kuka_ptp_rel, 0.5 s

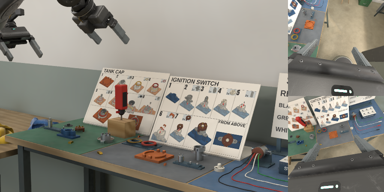R joints 32 118 5 130 -61 14 -47, 413 -471 442, 75 6 -66, 11 -99 4, 110. L joints 112 10 -65 134 -65 -2 -38, 319 -98 378, 12 -72 -68, -99 -11 -5, 110. Torso joints 760. Base. Camera -420 -1561 491, 66 74 -16, 75 -66 1

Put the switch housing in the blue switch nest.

R: PTP_REL {A1 0.54, A2 -0.11, A3 -0.31, A4 -0.05, A5 -0.26, A6 0.18, A7 -0.26}
SET_base({forward 0.0, left 0.0, turn_left 4.05})
